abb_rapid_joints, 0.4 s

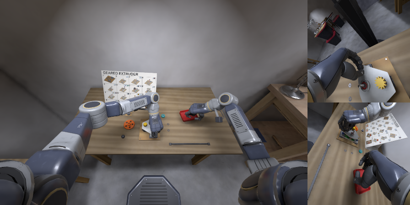R joints 62 45 -68 80 75 -82 -65, 480 -253 127, 0 0 -100, 34 94 0, 10, tips 17 29 107, 18 65 108, 6 43 74, -10 40 66, -21 39 60. L joints 2 65 -93 47 104 -91 -124, 413 0 70, 0 0 -100, 98 21 0, 17, tips 16 -30 125, 24 -62 125, 7 -62 126, -10 -43 56, -22 -42 51. Torso joints 716. Base. Head 0 50. Camera 111 -3 733, 64 0 -77, 0 -100 0
T_ROB_R: MoveAbsJ [62.1,45.2,-68.0,79.9,75.1,-82.0,-65.4], vmax, fine, tool0;
T_ROB_R: g_MoveTo 9.8;
T_ROB_R: Set_thumb [17.3,29.3,106.8];
T_ROB_R: Set_index [17.6,64.9,108.2];
T_ROB_R: Set_middle [6.0,43.2,73.7];
T_ROB_R: Set_ring [-10.3,40.1,65.6];
T_ROB_R: Set_little [-21.4,38.9,59.9];
T_ROB_L: MoveAbsJ [2.0,64.7,-92.7,47.3,104.4,-91.1,-124.1], vmax, fine, tool0;
T_ROB_L: g_MoveTo 17.0;
T_ROB_L: Set_thumb [15.8,-29.9,124.6];
T_ROB_L: Set_index [23.6,-62.3,124.9];
T_ROB_L: Set_middle [6.6,-61.5,125.5];
T_ROB_L: Set_ring [-9.9,-42.9,55.9];
T_ROB_L: Set_little [-21.6,-41.5,51.1];
Set_torso [716.0];
Set_base [0.0,0.0,0.0];
Set_head [0.0,50.0];

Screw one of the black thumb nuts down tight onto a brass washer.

T_ROB_R: MoveAbsJ [62.1,45.2,-68.0,79.8,75.1,-82.0,-65.4], vmax, fine, tool0;
T_ROB_R: Set_thumb [17.3,29.0,106.8];
T_ROB_R: Set_index [17.6,64.6,108.1];
T_ROB_R: Set_middle [6.0,43.3,73.9];
T_ROB_R: Set_ring [-10.4,40.2,65.5];
T_ROB_R: Set_little [-20.7,38.9,60.0];
T_ROB_L: MoveAbsJ [2.1,64.6,-92.7,47.3,104.3,-91.0,-123.8], vmax, fine, tool0;
T_ROB_L: g_MoveTo 2.5;
T_ROB_L: Set_thumb [14.8,-40.9,121.6];
T_ROB_L: Set_index [22.8,-58.3,124.1];
T_ROB_L: Set_middle [6.3,-55.1,122.8];
T_ROB_L: Set_ring [-10.1,-43.2,55.7];
T_ROB_L: Set_little [-21.2,-41.5,51.1];
Set_base [0.1,0.0,0.0];
